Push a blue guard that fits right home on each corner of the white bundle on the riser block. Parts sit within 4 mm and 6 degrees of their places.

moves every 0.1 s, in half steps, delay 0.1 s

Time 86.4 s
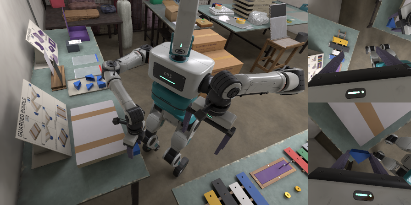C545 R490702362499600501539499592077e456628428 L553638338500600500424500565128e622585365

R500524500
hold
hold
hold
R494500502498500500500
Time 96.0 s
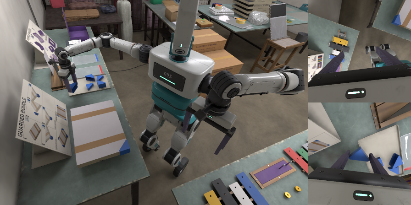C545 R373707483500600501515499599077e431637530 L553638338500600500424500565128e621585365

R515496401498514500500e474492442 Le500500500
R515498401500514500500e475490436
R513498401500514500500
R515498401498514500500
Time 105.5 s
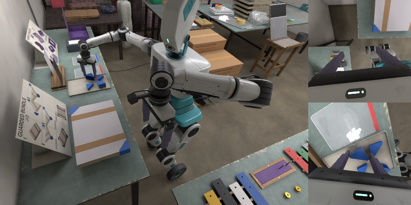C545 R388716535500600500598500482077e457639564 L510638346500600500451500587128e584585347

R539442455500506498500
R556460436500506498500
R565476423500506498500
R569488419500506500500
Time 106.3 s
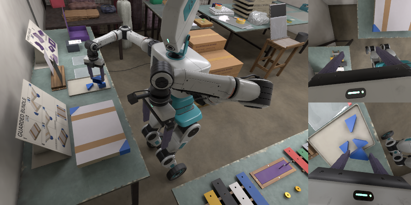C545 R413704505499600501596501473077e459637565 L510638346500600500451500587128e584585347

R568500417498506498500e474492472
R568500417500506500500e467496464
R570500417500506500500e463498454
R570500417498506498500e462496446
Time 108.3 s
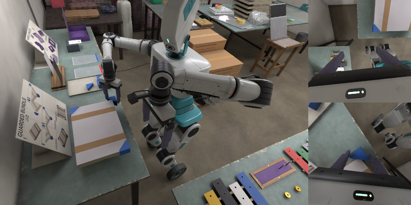C545 R447704454500600500592500462077e438636529 L510638346500600500451500587128e584585347

R488500469
R490500477
R493500484
R495500492
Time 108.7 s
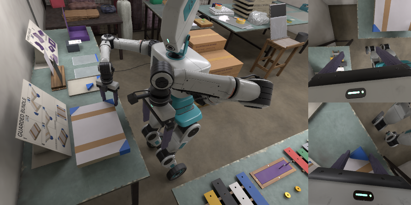C545 R444704448500600500592500462077e436636523 L510638346500600500451500587128e584585348

hold
hold
R498500496498500500512
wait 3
R500500498
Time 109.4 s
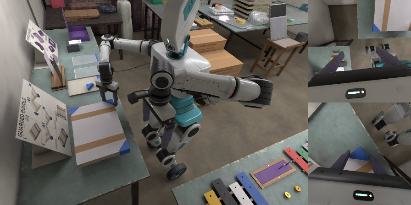C545 R444704447500600500592500462084e436636522 L510638346500600500451500587128e584585348

hold
R500494502
R500470502
R498444506
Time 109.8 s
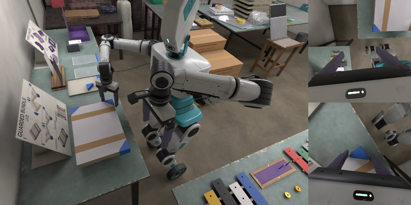C545 R444704447500600500592500462089e436636522 L510638346500600500451500587128e584585347

R488442525
R477456550502498500500e511476549
R465474575502496500500
R458488591500496500500
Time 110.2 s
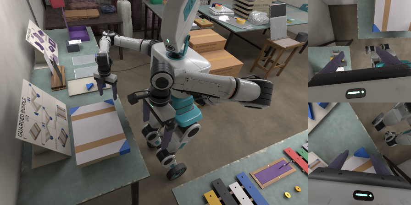C545 R441692453500600500593500462089e437631528 L510638346500600500451500587128e584585347

R455498599500496500500
R455504599
R455508597502498500500
R453510597502496500500
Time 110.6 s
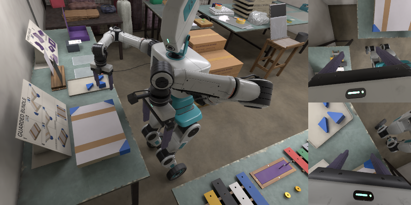C545 R432691474500600499594500465089e445633548 L510638346500600500451500587128e584585348

R453514597500496500500
R457520597500496500500
R456528595
R458536589502496502500
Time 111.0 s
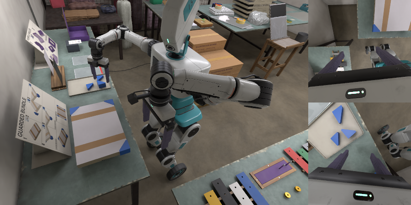C545 R422694496500600499595499468089e457635563 L510638346500600500451500587128e584585348

R463548577
R470556562500498500500
R483556539500498500500
R491550519502498502500
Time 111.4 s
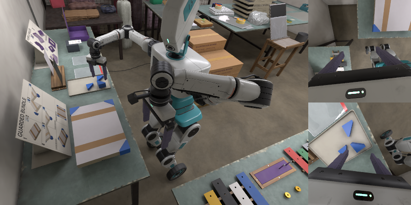C545 R414705514501600499595499470089e464637570 L510638346500600500451500587128e584585348

R496528506
hold
hold
R500500500
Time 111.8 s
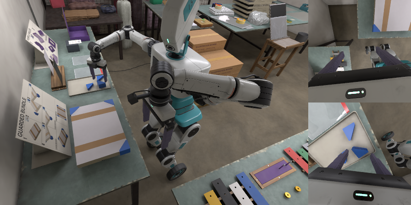C545 R413711516500600500596500471089e465638570 L510638346500600500451500587128e584585348

hold
R500510498
R500526498
R500538498
R500542500
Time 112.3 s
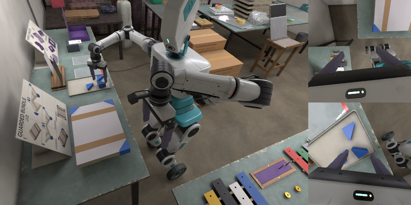C545 R413714516500600500596500471089e464638570 L510638346500600500451500587128e584585348

R500538500
R500528500
R500516500498500500500
hold
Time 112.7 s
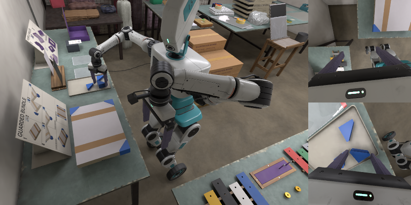C545 R413722516500600500596500471089e463640569 L510638346500600500451500587128e584585348

R500502500
hold
R500500500500500500460
R500500500500500500460
R500500500500500500460
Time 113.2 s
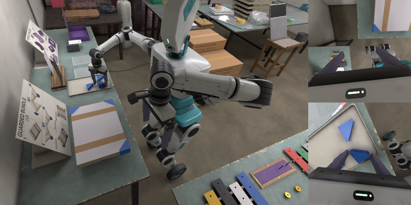C545 R413723516500600500596500471089e464640569 L510638346500600500451500587128e584585348

R500500500500500500460
R500500500500500500490
R500500500500500500490
R500500500500500500490
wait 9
R500472500500502500500
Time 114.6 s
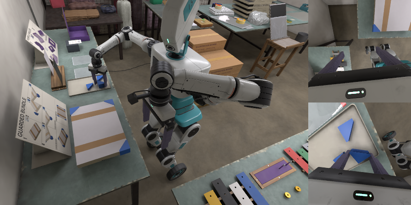C545 R413723516500600500596500471077e464640569 L510638346500600500451500587128e584585348

R498440500500506500500
R496420498500516500500
R491412493500526500500e494486496
R483414487502528498500e481482485 Le500496500
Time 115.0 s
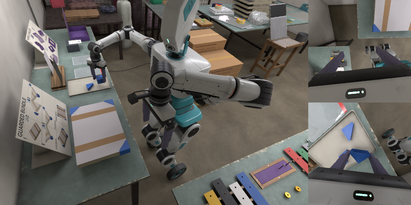C545 R412709516499600499593500462077e465638570 L510638346500600500451500587128e584585348

R473420480502528498500
R460434471500528500500
R449450463500526500500
R443468460500524500500
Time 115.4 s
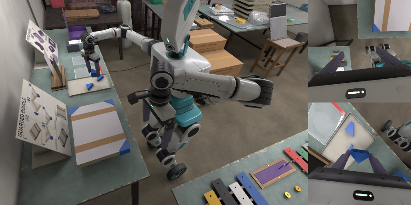C545 R405693511500600500582500443077e459635565 L510638346500600500451500587128e584584348

R443484458500524502500
R449492463500520502500
R462498473500514502500
R479500485500508502500
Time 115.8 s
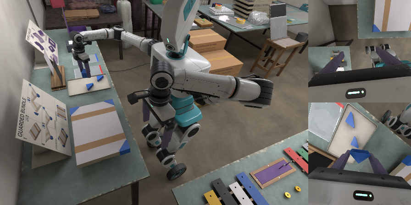C545 R393689502501600500572499430077e449633553 L510638346500600500451500587128e584584348

hold
hold
hold
B500500501
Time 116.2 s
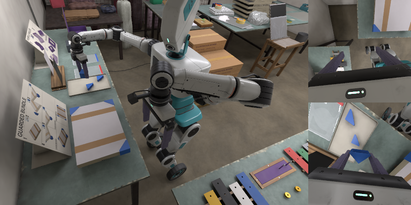C545 R391689501500600500570500429077e447633551 L510638346500600500451500587128e584584348

B500500506
B500500514
B500500524
R500500498 L502500498 B500500535
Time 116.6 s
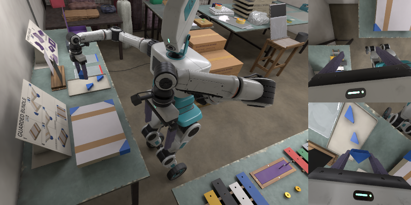C545 R390689496500600500572500431077e445633548 L514638345500600500449500586128e587584348

B500500544
R500500498 B500500552
R500500498 L502500500 B500500559
B500500566
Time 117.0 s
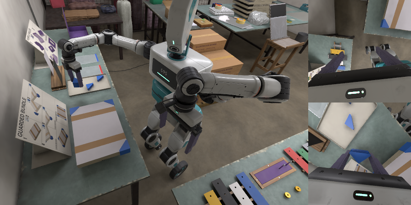C545 R387690472500600500581500442077e435633533 L532638340500600500437500577128e602585354

B500500571
B500500574
R500500498 B500500576
B500500577
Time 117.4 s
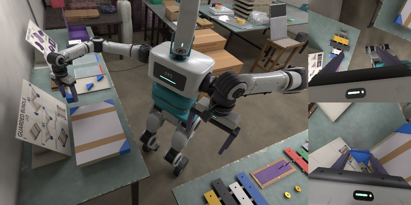C545 R389690434500600500592500462077e422633506 L560638338500600500421500561128e624585367

B500500577
B500500575
B500500571
B500500567
